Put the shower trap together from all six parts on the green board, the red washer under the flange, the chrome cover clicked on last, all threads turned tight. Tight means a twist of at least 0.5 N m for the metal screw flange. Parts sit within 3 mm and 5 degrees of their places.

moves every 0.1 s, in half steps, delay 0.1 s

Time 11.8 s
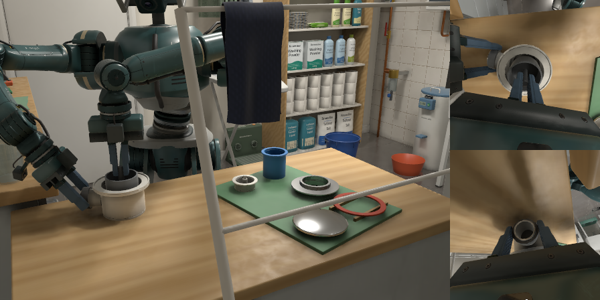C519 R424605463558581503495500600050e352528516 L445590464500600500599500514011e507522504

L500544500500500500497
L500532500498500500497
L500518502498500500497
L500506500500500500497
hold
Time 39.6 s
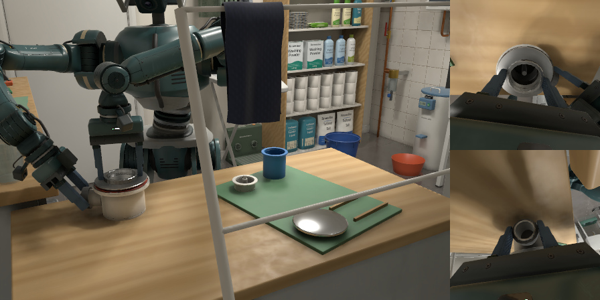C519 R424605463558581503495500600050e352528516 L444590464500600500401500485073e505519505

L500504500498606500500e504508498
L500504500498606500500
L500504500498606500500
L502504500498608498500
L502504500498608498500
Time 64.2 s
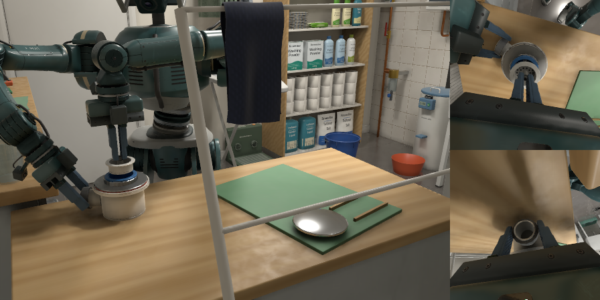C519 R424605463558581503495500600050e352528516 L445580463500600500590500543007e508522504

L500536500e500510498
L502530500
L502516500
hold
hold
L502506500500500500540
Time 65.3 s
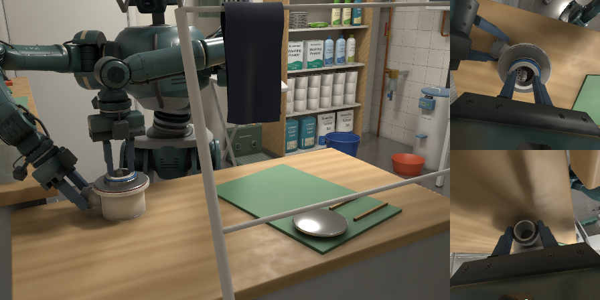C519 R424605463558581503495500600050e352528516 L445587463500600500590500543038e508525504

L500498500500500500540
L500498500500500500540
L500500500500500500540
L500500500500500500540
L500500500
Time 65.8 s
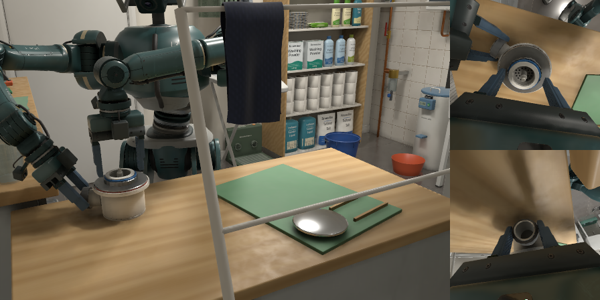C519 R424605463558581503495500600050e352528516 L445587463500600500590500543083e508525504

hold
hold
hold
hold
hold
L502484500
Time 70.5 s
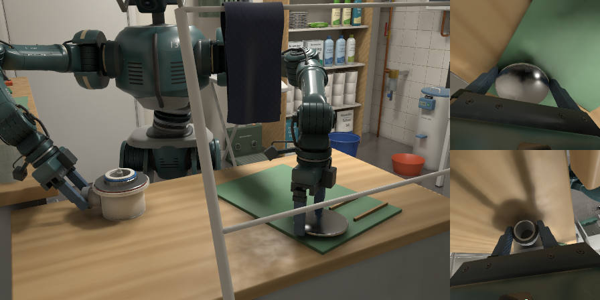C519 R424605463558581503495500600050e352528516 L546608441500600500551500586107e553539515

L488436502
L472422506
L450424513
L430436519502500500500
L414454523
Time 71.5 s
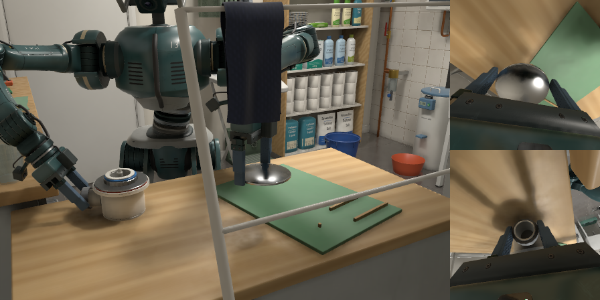C519 R424605463558581503495500600050e352528516 L514583448501600500551500586107e550524514

L400492525e460490482
L402492525e456490483
L400492527e450492481
L402492525e446488483
L402492525
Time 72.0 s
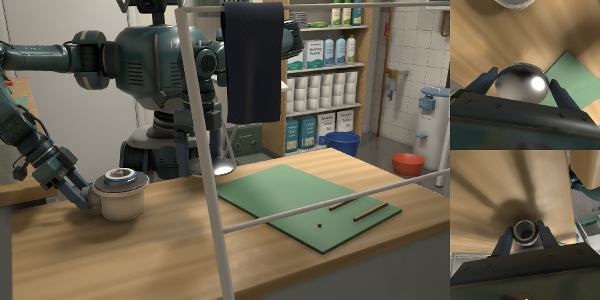C519 R424605463558581503495500600050e352528516 L487581455500600500551500586107e538521510

L402492525
L400492525
L402492525
L408492525
L416492521
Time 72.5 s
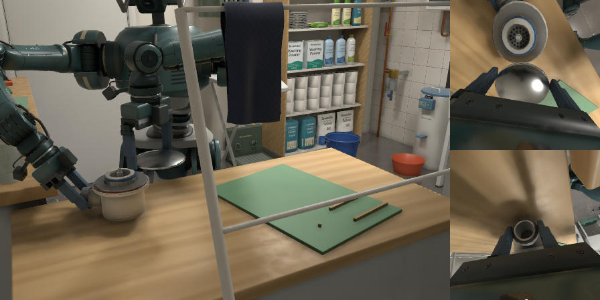C519 R424605463558581503495500600050e352528516 L460579462501600500551500586107e520519505

L442494515
L476498506
L496500500
hold
hold
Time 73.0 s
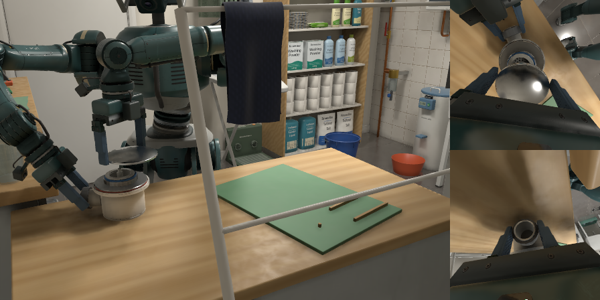C519 R424605463558581503495500600050e352528516 L447578465500600500551500586107e510519505

L480502506
L460508510
L462516510
L478520504
L490522502
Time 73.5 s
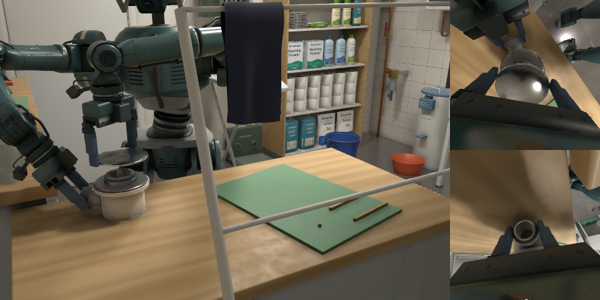C519 R424605463558581503495500600050e352528516 L441579466500600500551500586107e505520505

L496524502
L500522502
L500518500
L500510500502500500500
hold
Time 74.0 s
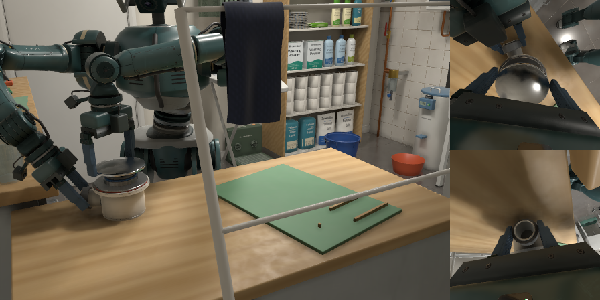C519 R424605463558581503495500600050e352528516 L439585467500600499551501586107e504523504

hold
L500508500502500500510
hold
hold
L494498504
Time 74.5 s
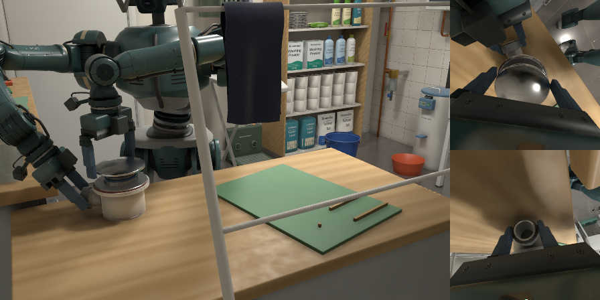C519 R424605463558581503495500600050e352528516 L439586467500600500551500586110e504524504

L488492508
L492472506
L498454500
L500466500
hold
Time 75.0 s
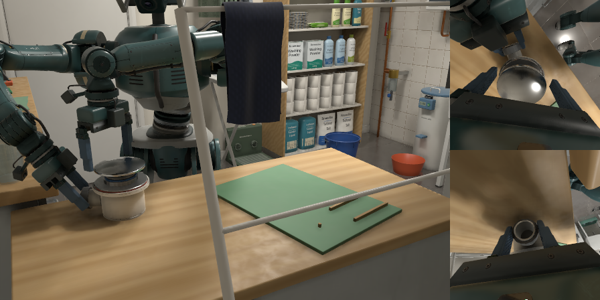C519 R424605463558581503495500600050e352528516 L438581467500600500551500586110e503521505

L500500500
hold
L500500500500500500460
L506500496500500500460
L512498492498500500460
L516498490500500500460
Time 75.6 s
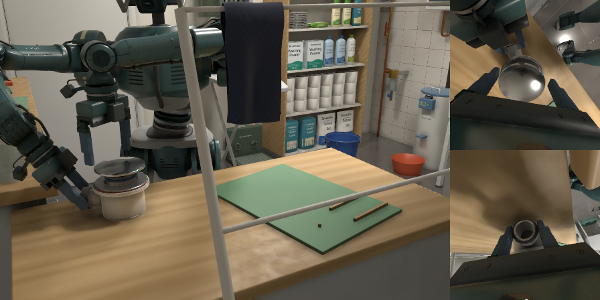C519 R424605463558581503495500600050e352528516 L438579467500600500551500586097e503521505

L516498490500500500460
L516498490
L516498492
L514502492
L512506492
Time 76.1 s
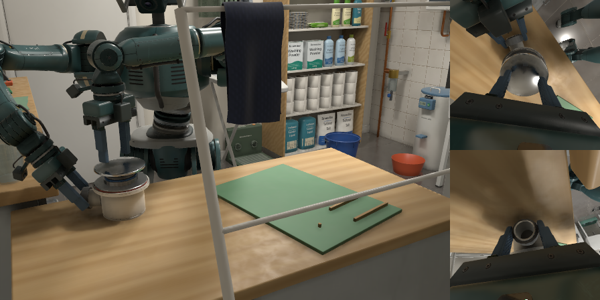C519 R424605463558581503495500600050e352528516 L443579465500600500551500586052e506521505

L508510494
L504514498
L502516500
L500516500e500500500
L500516500
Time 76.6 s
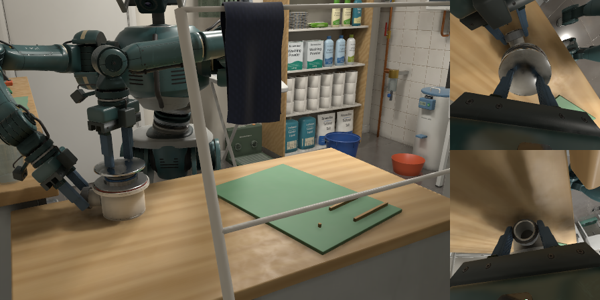C519 R424605463558581503495500600050e352528516 L444582464500600500551500586048e507522504

L500522500
L500530500
L500534500
L500534500
hold
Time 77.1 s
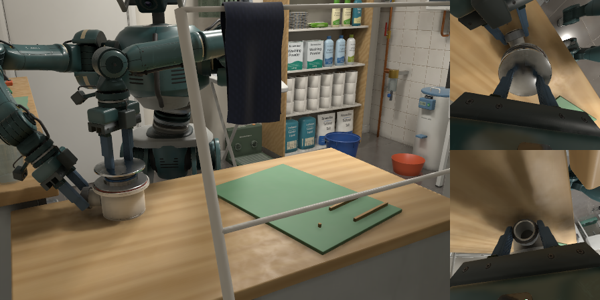C519 R424605463558581503495500600050e352528516 L444582464500600500551500586048e507522504

hold
R500500500500500500530 L500512500502500500532
L502486500
R500498498 L506454510
R498492500 L512424522
R492476502 L522424540
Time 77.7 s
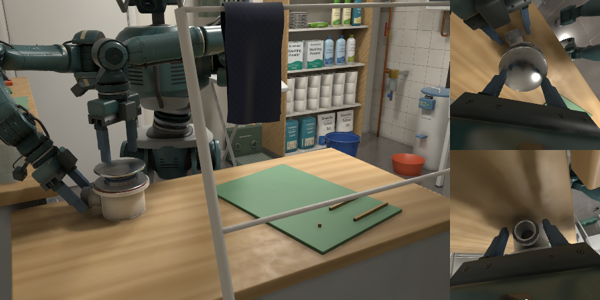C519 R424604463558581503495500600075e352528516 L445576465500600500551499586075e508519505

R484458502 L533436556
R478434504 L539450568
R476416510 L541460572
R476406518 L539472568e556470523
R478402524 L535480560
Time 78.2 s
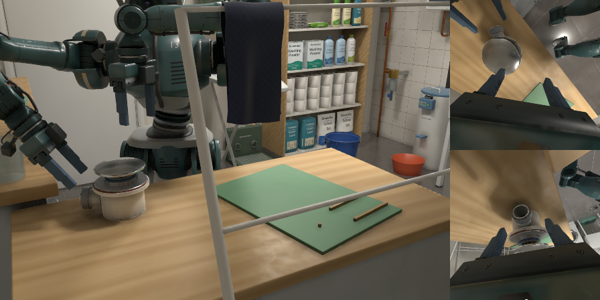C519 R419588464558581502495500600080e348522521 L455561481500600499551501586080e522509509

R482410526e480456538 L520490536
R486426524
R492458514
hold
hold
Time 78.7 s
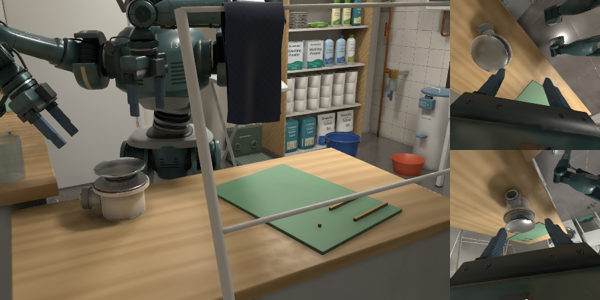C519 R415569470558581502495500600080e342512530 L458559487500600500551500586080e529505512

L500500500
hold
hold
hold
hold
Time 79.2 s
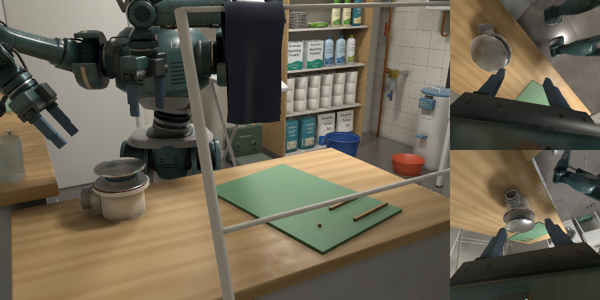C519 R415570470558581503495500600080e342512530 L458559487500600500551500586080e529505512

hold
hold
hold
hold
hold
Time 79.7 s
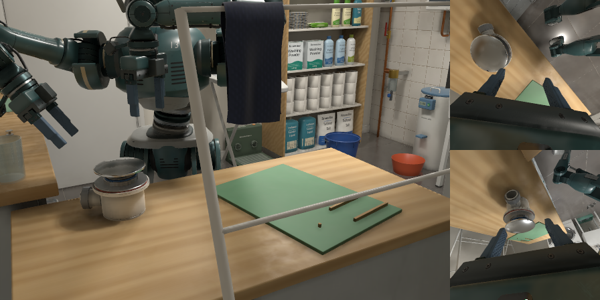C519 R415570470558581503495500600080e342512530 L458559487500600500551500586080e529505512

done
